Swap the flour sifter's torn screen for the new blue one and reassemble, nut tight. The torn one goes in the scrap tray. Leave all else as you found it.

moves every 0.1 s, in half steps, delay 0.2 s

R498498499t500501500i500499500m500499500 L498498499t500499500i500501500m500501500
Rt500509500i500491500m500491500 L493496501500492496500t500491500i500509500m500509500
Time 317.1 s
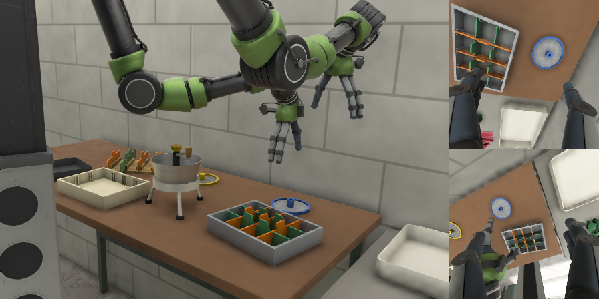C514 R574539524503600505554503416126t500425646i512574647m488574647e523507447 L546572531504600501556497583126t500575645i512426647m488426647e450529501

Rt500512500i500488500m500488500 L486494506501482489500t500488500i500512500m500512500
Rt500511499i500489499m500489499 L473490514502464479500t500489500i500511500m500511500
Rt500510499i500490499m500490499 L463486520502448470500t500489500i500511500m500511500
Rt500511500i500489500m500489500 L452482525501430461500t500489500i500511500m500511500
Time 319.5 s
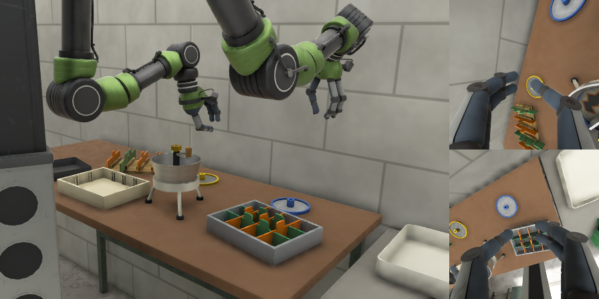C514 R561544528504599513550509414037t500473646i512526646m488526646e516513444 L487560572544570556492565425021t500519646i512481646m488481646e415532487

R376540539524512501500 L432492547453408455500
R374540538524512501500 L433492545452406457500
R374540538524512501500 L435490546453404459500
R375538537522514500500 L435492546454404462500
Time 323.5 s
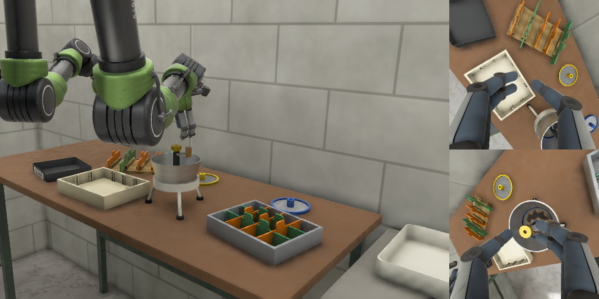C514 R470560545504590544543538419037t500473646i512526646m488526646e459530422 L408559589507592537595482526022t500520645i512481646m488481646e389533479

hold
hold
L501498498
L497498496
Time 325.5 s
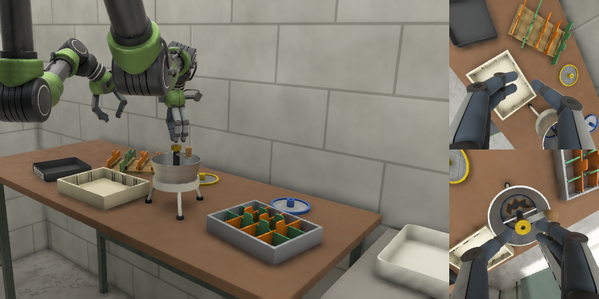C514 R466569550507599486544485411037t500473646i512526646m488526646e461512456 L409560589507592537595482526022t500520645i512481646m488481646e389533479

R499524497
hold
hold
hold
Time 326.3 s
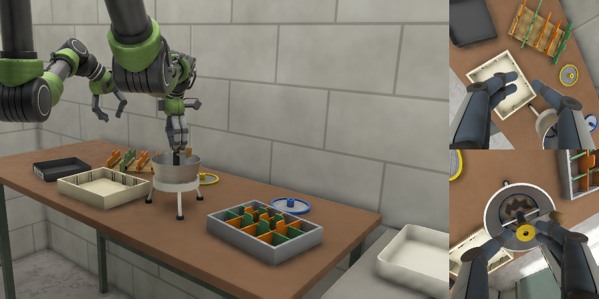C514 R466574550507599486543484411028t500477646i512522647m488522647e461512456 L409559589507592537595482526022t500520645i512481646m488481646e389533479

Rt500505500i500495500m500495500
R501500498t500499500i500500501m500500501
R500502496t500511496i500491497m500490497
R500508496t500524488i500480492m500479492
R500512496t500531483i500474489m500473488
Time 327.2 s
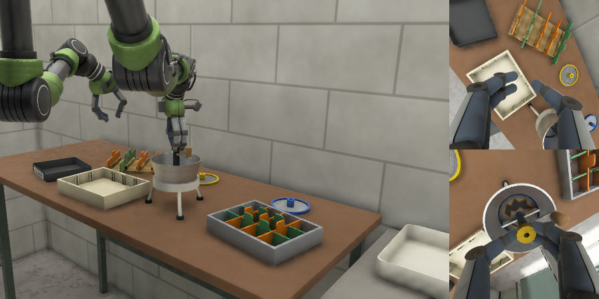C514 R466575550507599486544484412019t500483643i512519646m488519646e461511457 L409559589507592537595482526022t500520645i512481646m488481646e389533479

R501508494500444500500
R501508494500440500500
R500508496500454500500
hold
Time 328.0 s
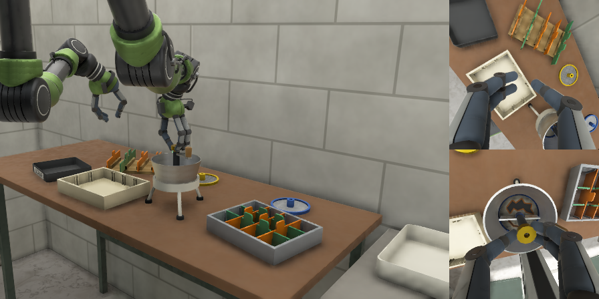C514 R466575550513599490575484436019t500483643i512519646m488519646e462509459 L409559588507592537595482526022t500520645i512481646m488481646e389533479

R500506496501444503500
R499502493501406503500
R497498492501382503500t500528486i500474489m500473488
R498496490499366502500
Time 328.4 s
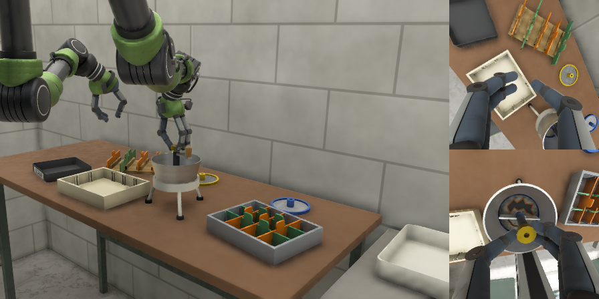C514 R466575550514599492586484452019t500483643i512519646m488519646e463507461 L409559589507592537595482526022t500520645i512481646m488481646e389533480

R500494491499360502500
R500494491499358502500
R503496490499358502500
R504496491497358501500
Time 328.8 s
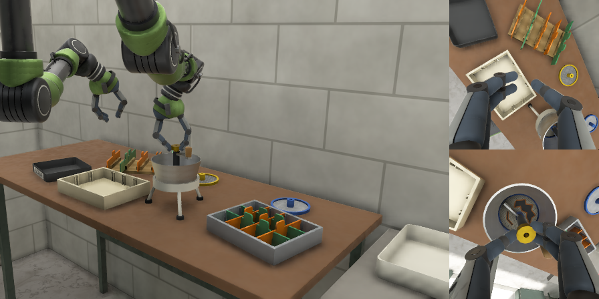C514 R466575549514599506592485537019t500482643i512518646m488519646e463500468 L409560589507592537595482526022t500520645i512481646m488481646e389533479

R504496491498358499500
R505496494498358499500
R507496495498360499500
R507496495498360499500
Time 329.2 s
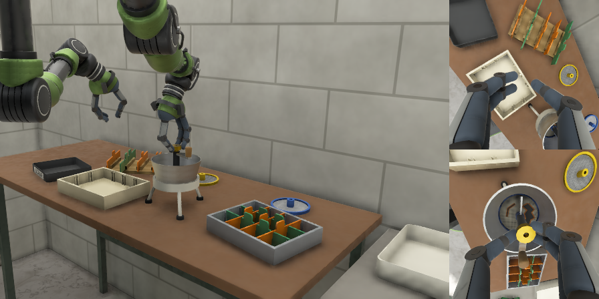C514 R466575549507599514542485590019t500482643i512518646m488519646e462491475 L409559589507592537595482526022t500520645i512481646m488481646e389533479

R508496497498360499500
R507496499498360499500
R507496499498360499500
R506496501501360498500
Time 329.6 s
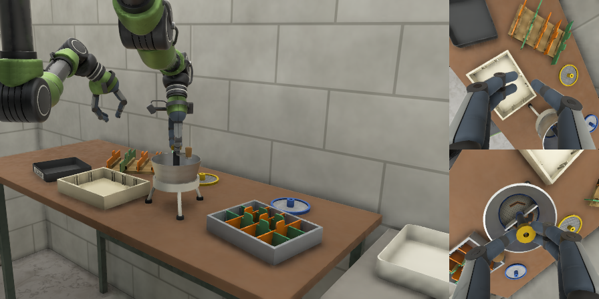C514 R467574549494599513460485591019t500482643i512518646m488519646e458493474 L409559589507592537595482526022t500520645i512481646m488481646e389533479

R505496503501360498500
R503496504501360498500
R503496504501360498500
R500496504500360500500
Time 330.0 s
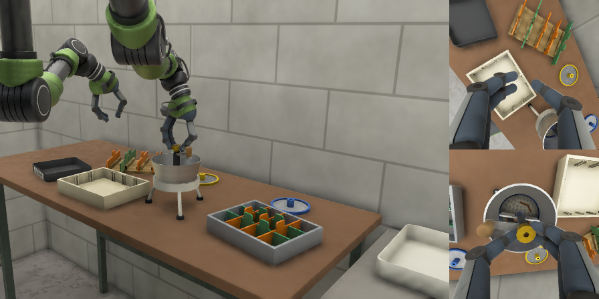C514 R468574550486599502403485520019t500483643i512518646m488519646e456503466 L409559589507592537595482526022t500520645i512481646m488481646e389533479

R498496504502360501500
R496496503502360501500
R496496503502364501500
R496496500502382501500
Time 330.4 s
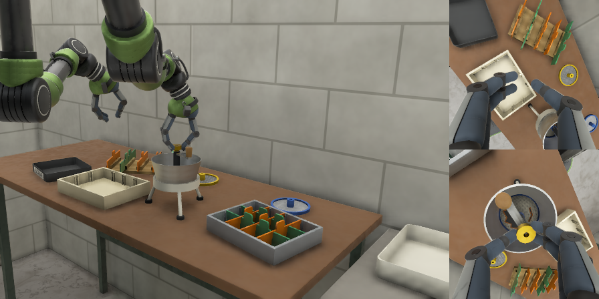C514 R467574550489599490421485440019t500482643i512518646m488519646e457510459 L409559589507592537595482526022t500520645i512481646m488481646e389533479

R496496498501406503500t500522491i500480492m500480492
R496496498501442503500t500508498i500493498m500493498
Rt500499500i500501500m500501500
R499494497t500498500i500502500m500502500
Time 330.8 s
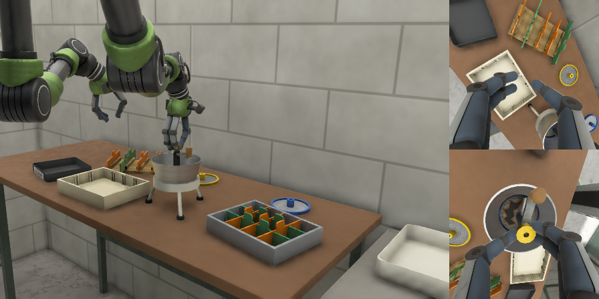C514 R467574550496599485466485407020t500482644i512518646m488519646e458512456 L409559589507592537595482526022t500520645i512481646m488481646e389533479

R499494497499504502500t500497500i500503500m500502500
R499492497501526503500t500497499i500503499m500502499
R501492498502554501500
R502492496502588501500t500499500m500501499
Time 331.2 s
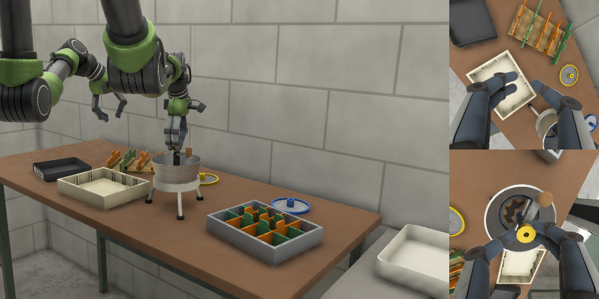C514 R467574550496599485471485405026t500479644i512522646m488523647e458512456 L409559589507592537595482526022t500520645i512481646m488481646e389533479

R502492496503616499500i500501500
R503494495501632498500
R504496493501636498500t500498501i500502501m500501501
R502498492501638498500t500497501m500502501
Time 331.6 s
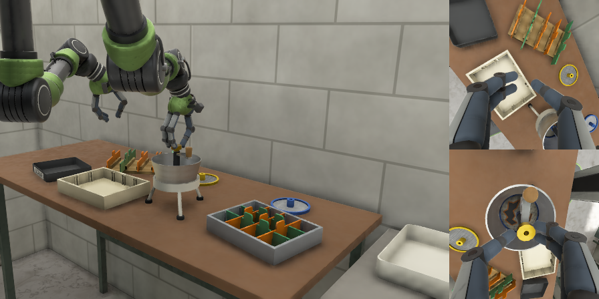C514 R467573550489599490427485434030t500477644i512523646m488524646e457510458 L409559589507592537595482526022t500520645i512481646m488481646e389533479

R500498491501638498500t500497502i500502501
R498498490500638500500t500497501
R498498490500638500500i500501500
R498498490500638500500
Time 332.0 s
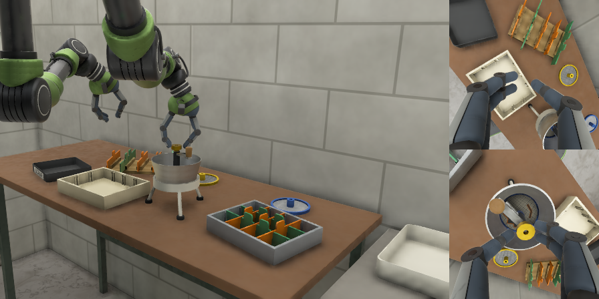C514 R468572550486599503403485521035t500474645i512525647m488526647e456503465 L409559589507592537595482526022t500520645i512481646m488481646e389533479

R497496492498636499500
R496496494500636500500
R495496493500638500500
R495498493500638500500
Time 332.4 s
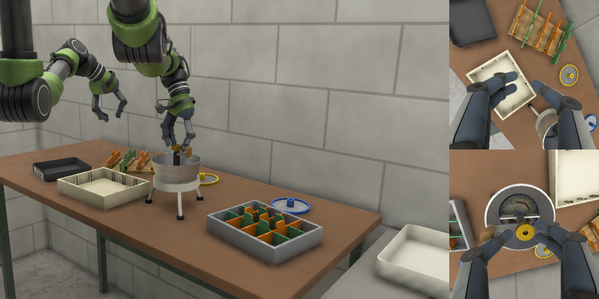C514 R467573549492599512442485580036t500473645i512526647m488526647e458495473 L409559589507592537595482526022t500520645i512481646m488481646e389533479

R494498495500638500500
R495496497500638500500
R495498497500638500500
R495498497499638502500
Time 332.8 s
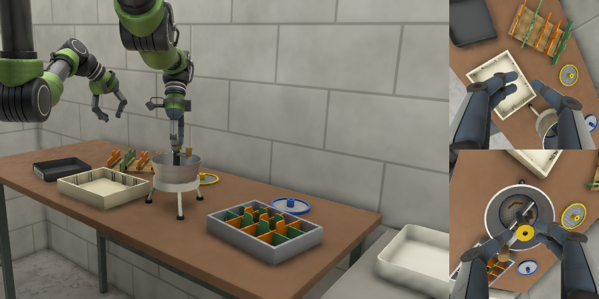C514 R466572549504599515520485597036t500473645i512526647m488526647e461492474 L409559589507592537595482526022t500520645i512481646m488481646e389533479

R496498500501636503500
R497498501502638501500
R497498501502638501500
R497498501502638501500
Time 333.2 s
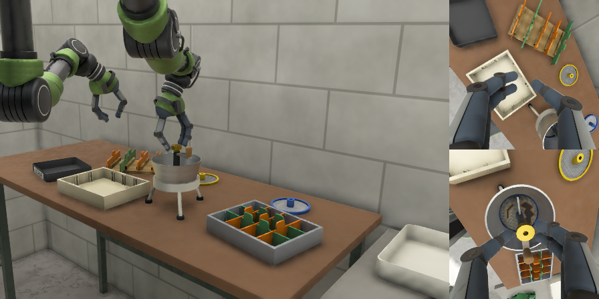C514 R466572550513599507585485550036t500473645i512526647m488526647e463499469 L409559589507592537595482526022t500520645i512481646m488481646e389533479

R499498502502638501500
R501498503502638501500
R502498501502636501500
R503498499500636500500
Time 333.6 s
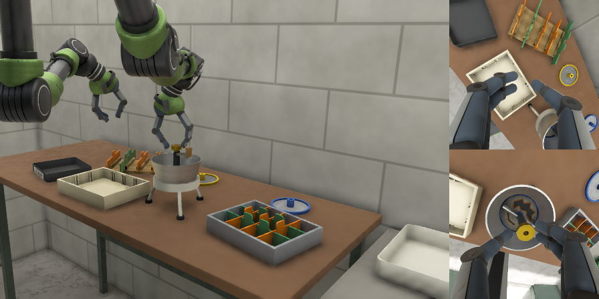C514 R466572550515599495594485470036t500473645i512526647m488526647e463507461 L409559589507592537595482526022t500520645i512481646m488481646e389533479

R503498499500634500500
R504500497500616500500
R502500496501592498500
R502500496501556498500
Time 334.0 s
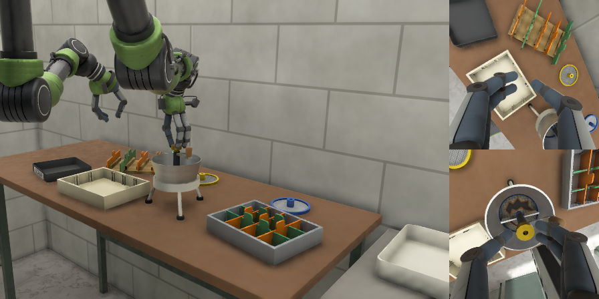C514 R466572551506599486542484411036t500473645i512526647m488526647e461512456 L409559589507592537595482526022t500520645i512481646m488481646e389533479

hold
R499498497500508500500
hold
hold
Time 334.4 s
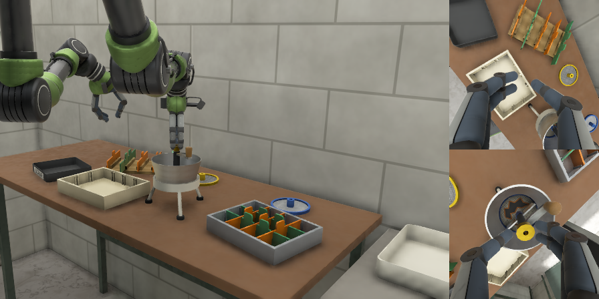C514 R467573551502599485510484402036t500473645i512526647m488526647e460512456 L409559589507592537595482526022t500520645i512481646m488481646e389533479

R500502496t500504500i500496500m500496500
R500506496t500505500i500495500m500495500
R498506495500498500500i500495500m500495500
R500504496500494500500t500505500i500495500m500495500
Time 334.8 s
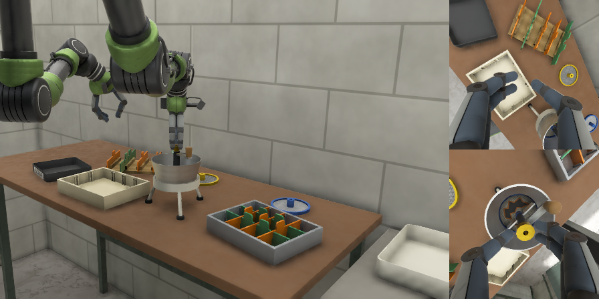C514 R467573550502599484510484402029t500477645i512522647m488522647e460512456 L409559589507592537595482526022t500520645i512481646m488481646e389533479

R497500496502474501500t500503499i500497499m500497499
R496500498502446501500t500516494i500488496m500488496
R495500497502412501500t500527487i500478491m500480492
R495498497502386501500t500528486i500476490m500479491
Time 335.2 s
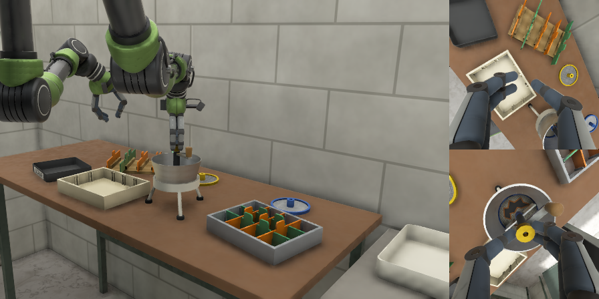C514 R466574550505599485530484406022t500481644i512520646m488518646e460512455 L409559589507592537595482526022t500520645i512481646m488481646e389533479

R495498496502370501500i500475490
R495498496502362501500t500525488
R496498494502362501500m500480492
R496498494499362502500t500524489
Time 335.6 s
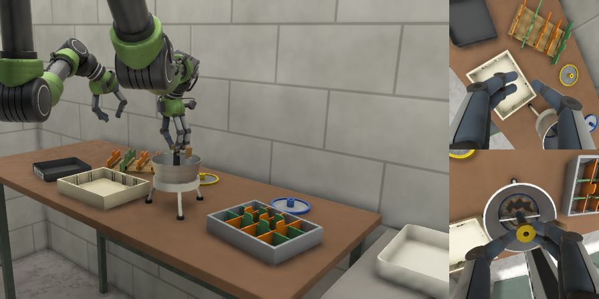C514 R466574550513599492582484445020t500482644i512520646m488518645e462509459 L409559589507592537595482526022t500520645i512481646m488481646e389533479

R497498492499362502500
R499496493497362501500
R499496493499362502500i500476490
R502496492498362499500
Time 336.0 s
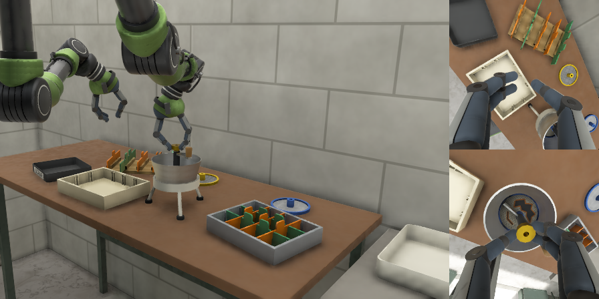C514 R466574549514599505593485533020t500482644i512520646m488518645e463501467 L409559589507592537595482526022t500520645i512481646m488481646e389533479

R502498492498360499500m500481492
R504498493498360499500t500523489
R504496493498360499500
R503496495498362499500
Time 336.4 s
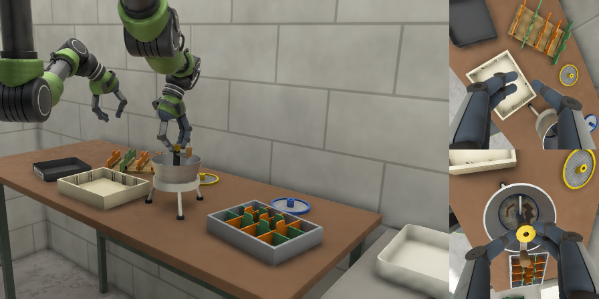C514 R467574549505599514537485592020t500482644i512520646m488518645e462493474 L409559589507592537595482526022t500520645i512481646m488481646e389533479

R504498495499362497500
R504498497499362497500
R504498497499360497500
R504496500499360497500t500525489i500476490
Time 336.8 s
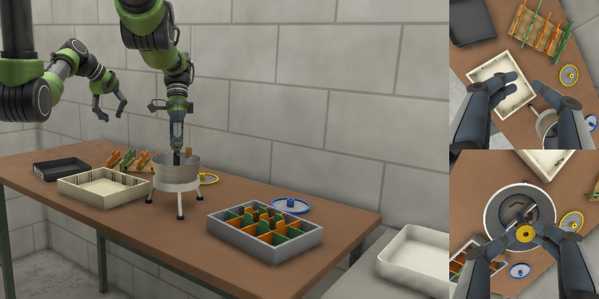C514 R467574549493599513458485589020t500482644i512520646m488518645e459492474 L409560589507592537595482526022t500520645i512481646m488481646e389533479

R504498500501360498500
R504498502501362498500
R502498501502362496500
R501498503502362496500
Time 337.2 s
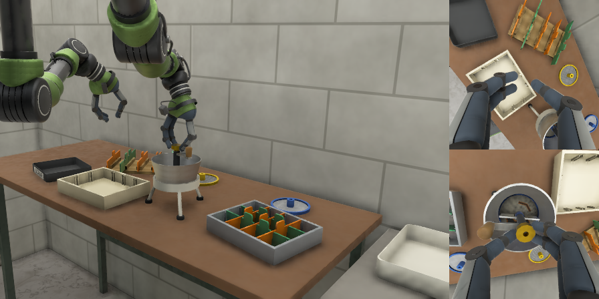C514 R468574550485599505409484538020t500482644i512520646m488518645e457500468 L409560589507592537595482526022t500520645i512481646m488481646e389533479

R501498503504360497500t500524489m500481493
R499498502503360499500
R497498501503362499500
R497498501503366499500
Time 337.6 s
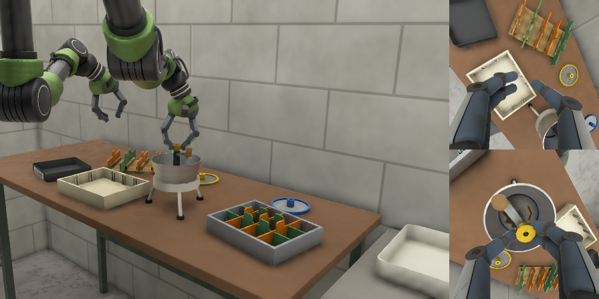C514 R467574550486599492411484457020t500482644i512520646m488517645e456508460 L409559589507592537595482526022t500520645i512481646m488481646e389533479

R496498498502382501500t500523490m500482493
R497498496502406501500t500518493i500482493m500487495
R499498497502442501500t500506498i500494498m500495499
R499496497t500499500i500501500m500501500
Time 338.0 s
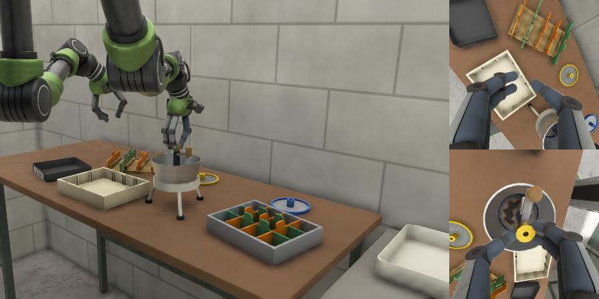C514 R467574550495599485467484407021t500481644i512520646m488517646e458512456 L409560589507592537595482526022t500520645i512481646m488481646e389533479

Rt500498500i500502500m500502500
R502494496500504500500t500497500i500503500m500503500
R504492497500526500500t500497500i500504500m500504500
R503490499503554499500i500503500
